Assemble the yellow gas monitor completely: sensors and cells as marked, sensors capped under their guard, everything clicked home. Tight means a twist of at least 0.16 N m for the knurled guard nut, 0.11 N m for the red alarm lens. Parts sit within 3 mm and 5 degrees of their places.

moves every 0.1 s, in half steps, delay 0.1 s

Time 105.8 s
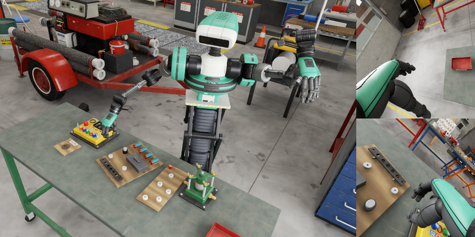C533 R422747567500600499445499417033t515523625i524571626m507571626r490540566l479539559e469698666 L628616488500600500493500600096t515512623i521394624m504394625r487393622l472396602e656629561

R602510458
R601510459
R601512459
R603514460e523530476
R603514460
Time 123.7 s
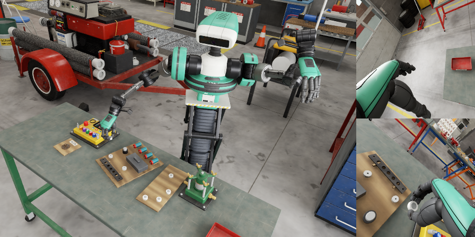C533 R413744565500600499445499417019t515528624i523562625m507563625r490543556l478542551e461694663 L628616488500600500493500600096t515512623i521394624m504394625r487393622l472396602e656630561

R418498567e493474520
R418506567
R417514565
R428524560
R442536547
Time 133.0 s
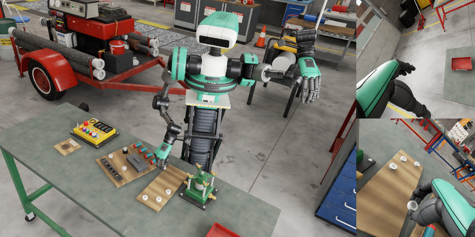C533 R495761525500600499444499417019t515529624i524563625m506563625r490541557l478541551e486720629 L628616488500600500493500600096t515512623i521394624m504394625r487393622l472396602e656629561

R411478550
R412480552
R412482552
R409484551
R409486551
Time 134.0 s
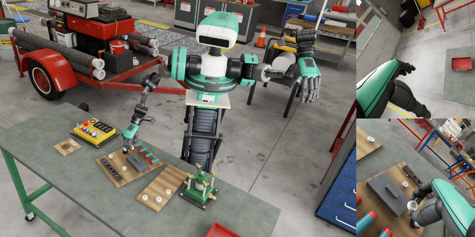C533 R445751554500600499445499417019t515529624i524563625m506563625r490542556l478542551e464698661 L628616488500600500493500600096t515512623i521394624m504394625r487393622l472396602e656630561

R409490551e491462534
R410492553501500502500e491464530
R410492553e493470524
R410496553e504490516
R410496553e515512506
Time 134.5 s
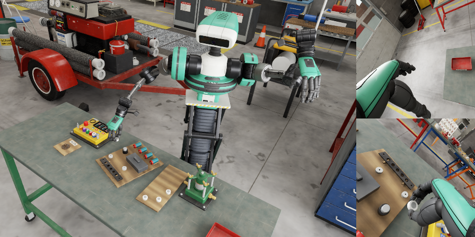C533 R421749567500600499445499416019t515529624i524563625m506563625r490542556l478542551e463690668 L628616488500600500493500600096t515512623i521394624m504394625r487393622l472396602e656630561

R410498553e511514499
R410502553e496500497
R410502553
R410506553
R412508552
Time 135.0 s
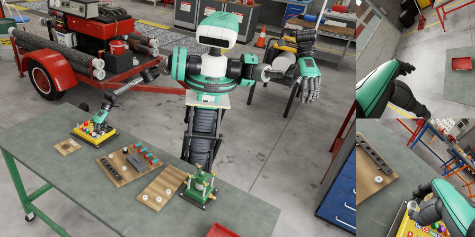C533 R397749581500600499445499416019t515529624i524563625m506563625r490542556l478542551e461690667 L628616488500600500493500600096t515512623i521394624m504394625r487393622l472396602e656630561

R423514546
R438520536
R459522525
R478520514
R492512507
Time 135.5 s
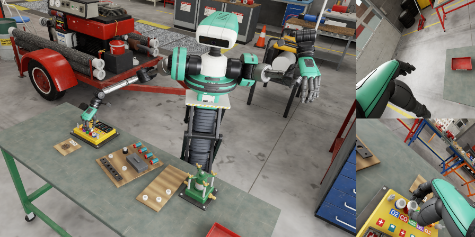C533 R380753590500600499445499416019t515529624i524563625m506563625r490542556l478542551e457689663 L628616488500600500493500600096t515512623i521394624m504394625r487393622l472396602e656630561

R498504501
hold
R502500499t500512497m500495498r500501500
hold
R502506499
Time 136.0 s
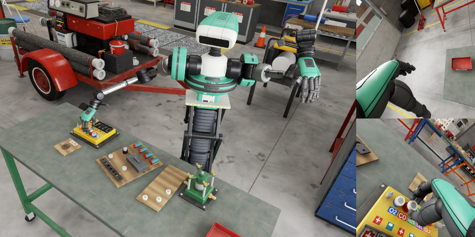C533 R379755591500600499445499416019t515529624i524563625m506563625r490542556l478542551e457690662 L628616488500600500493500600096t515512623i521394624m504394625r487393622l472396602e656630561

R502512499
R502512499
R502510499
R500510500
R500510500
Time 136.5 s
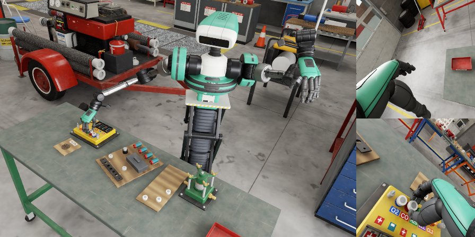C533 R380757590500600499445499417019t514529624i524563625m506563625r490543556l478542551e457691661 L628616488500600500493500600096t515512623i521394624m504394625r487393622l472396602e656630561

R500510500
R500508500
hold
hold
R500500500t501506498i499497499m500497499
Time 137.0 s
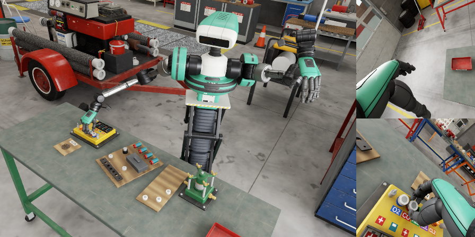C533 R380759590500600499445499417021t514528624i524563625m506563625r490543556l478542551e457691660 L628616488500600500493500600096t515512623i521394624m504394625r487393622l472396602e656630561

R500498500t501500500i500499500m500499500
Rt500499500i500501500m500501500
Rt500499500i500502500m500502500
R500498500t500498500i500503500m500503500
Rt500498500i500503500m500503500
R500496500t500494500i500507500m500507500r500499502l500498503
R500494500t501499500i500503500m500503500r500498506l500499503
R500484500t501495500i500506500m500506500r500499505l501498506
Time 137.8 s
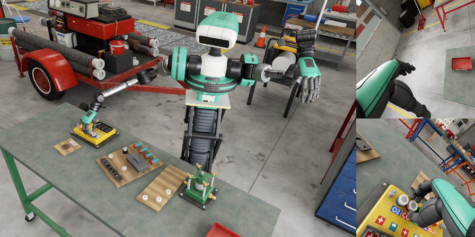C533 R380758590500600499445499417031t514524624i524569625m506569625r490542557l478541552e457691661 L628616488500600500493500600096t515512623i521394624m504394625r487393622l472396602e656630561

R501474497t501497500l501499503
R513466482r500500502
R529464461r500500502l500500502
R547472443
R560482429r500500502e497496499
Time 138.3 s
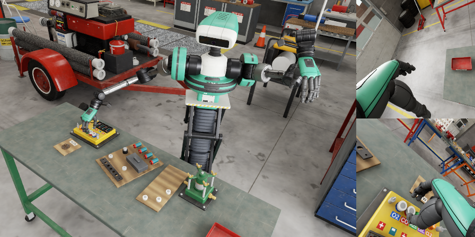C533 R384751585499600499445499417038t515520624i524573625m506573625r490541563l478540557e457689663 L628616488500600500493500600096t515512623i521394624m504394625r487393622l472396602e656630561

R566490421r500500502l501500502
R567496418
R567500418
R566500421r500499501l500499501
R566502421
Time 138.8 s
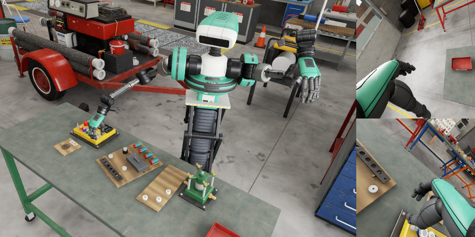C533 R400749566499600500445499417038t515520624i524573625m506573625r490541565l479540559e456691659 L628616488500600500493500600096t515512623i521394624m504394625r487393622l472396602e656630561

R568504420
R568506420
R566508421
R566508421499500498500
R568508420
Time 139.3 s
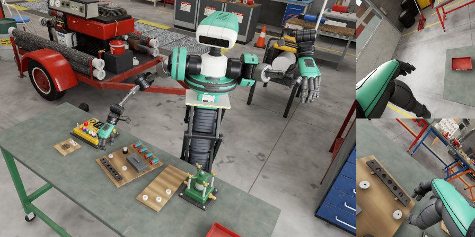C533 R418751546499600500445499417038t515520624i524573625m506573625r490540566l478539560e455697648 L628616488500600500493500600096t515512623i521394624m504394625r487393622l472396602e656630561

R568508420
R566510421
R566510421
R568512420
R569512422
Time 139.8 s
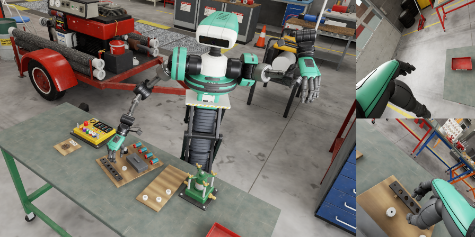C533 R438754522500600500445500417038t515520624i524573625m506573625r490540566l478539560e459705627 L628616488500600500493500600096t515512623i521394624m504394625r487393622l472396602e656630561

R567512423
R567512423
R567514423
R567516423
R566516421
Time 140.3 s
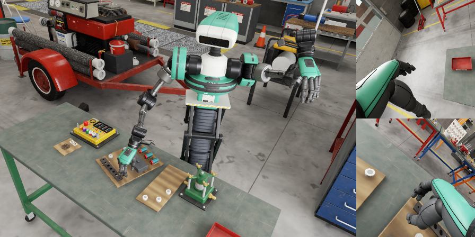C533 R456758502500600500444500417038t515520624i524573625m506573625r490540566l478539560e470710606 L628616488500600500493500600096t515512623i521394624m504394625r487393622l472396602e656630561

R566518421
R566518424
R560518434
R548518447
R532518462
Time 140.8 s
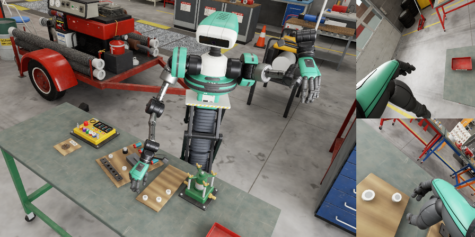C533 R473762482500600500444500417038t515520624i524573625m506573625r490540566l478539560e484708587 L628616488500600500493500600096t515512623i521394624m504394625r487393622l472396602e656630561

R521514475
R509508488
hold
hold
hold
hold
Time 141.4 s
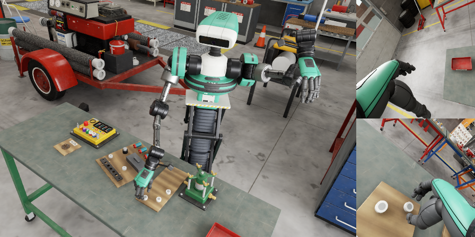C533 R476765478500600499444499417038t515520624i524573625m506573625r490540566l478539560e487706584 L628616488500600500493500600096t515512623i521394624m504394625r487393622l472396602e656630561

R501506502
R501514502501500502500
R503518501
R502518499t500502500i500497500m500497500
R500516500t500508500i500492500m500492500
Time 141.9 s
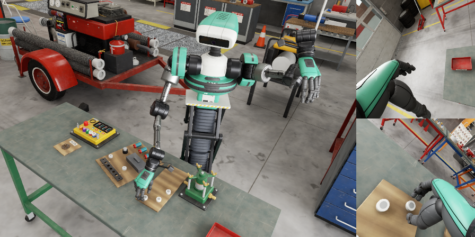C533 R477768478499600500444499417038t515520624i524573625m506573625r490540566l478539560e487706583 L628616488500600500493500600096t515512623i521394624m504394625r487393622l472396602e656630561

R498512501t500512500i500488500m500488500
R498506501t500502500i499499500m500499500
Rt500506499i499497499m500497499r500500499l501501498
Rt501511497i499495498m500496498r500500497
R500502500t501513497i499493499m500493498l501501497
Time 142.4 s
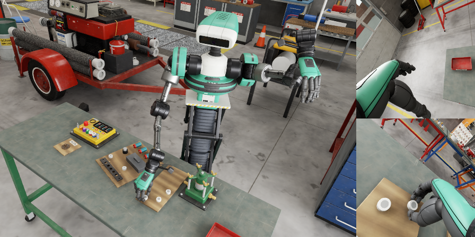C533 R476770478499600500444499417021t515529624i523565625m506565625r490540565l479539558e488706583 L628616488500600500493500600096t515512623i521394624m504394625r487393622l472396602e656630561

R500502500r500500497
Ri499495499r500500497l501500498
R498500501i500494498l500500498
R496492505r500500497l500500498
R491482512l500500498
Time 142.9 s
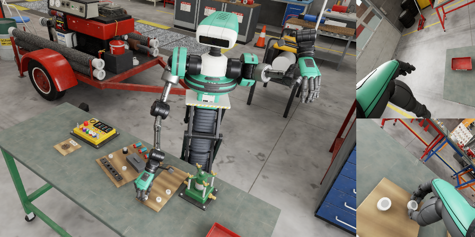C533 R476770478499600500444499417019t515530624i524564625m506564625r490540561l479540555e488707583 L628616488500600500493500600096t515512623i521394624m504394625r487393622l472396602e656630561

R475474529i499495499r500501497l500501498
R459474547
R444476564t501512497r500501498l500501498e443514567
R433476575
R427478580
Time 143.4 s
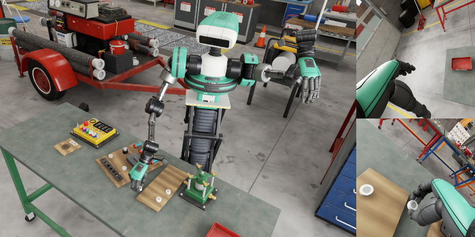C533 R467764489499600499444499417019t515530624i524564625m506564625r490541558l478541552e479710594 L628616488500600500493500600096t515512623i521394624m504394625r487393622l472396602e656630561

R428480582t501511497i499494498m500495498r500501499l500501499
R430480581
R429480579
R429482579r500501499
R430484581
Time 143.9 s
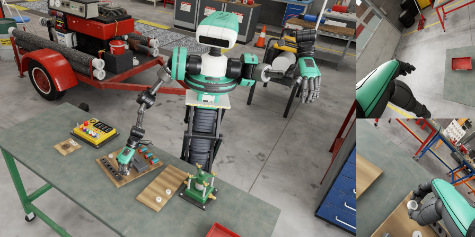C533 R446758513499600499445499417019t515530624i524564625m506564625r490542557l478542551e462707619 L628616488500600500493500600096t515512623i521394624m504394625r487393622l472396602e656630561

R430484581
R428484582
R428486582
R430486581
R430488581
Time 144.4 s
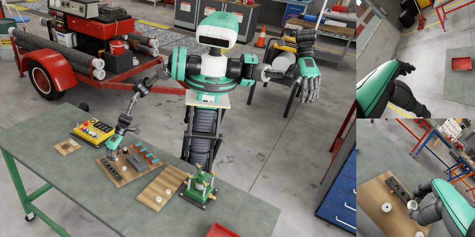C533 R429755532499600499445499417019t515530624i524564625m506564625r490543556l478542551e455701636 L628616488500600500493500600096t515512623i521394624m504394625r487393622l472396602e656630561

R428488582500500500500
R428488582
R428488582
R428490582
R429492584
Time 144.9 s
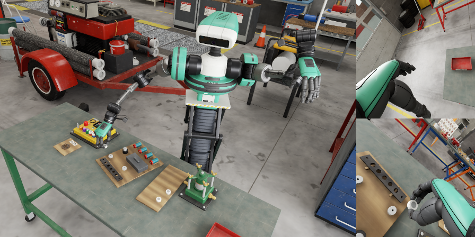C533 R408751556500600499445499417019t515530624i524564625m506564625r490543556l478542551e453691654 L628616488500600500493500600096t515512623i521394624m504394625r487393622l472396602e656630561

R431492583
R430494581
R430496581
R428498582
R429500584
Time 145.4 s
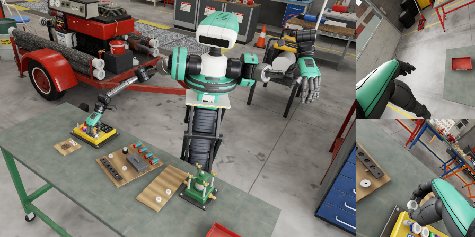C533 R389750577500600499445499417019t515530624i524564625m506564625r490543556l478542551e454686662 L628616488500600500493500600096t515512623i521394624m504394625r487393622l472396602e656630561

R432504580
R440510571
R452516558
R469520539t502511497i498493498
R482520521
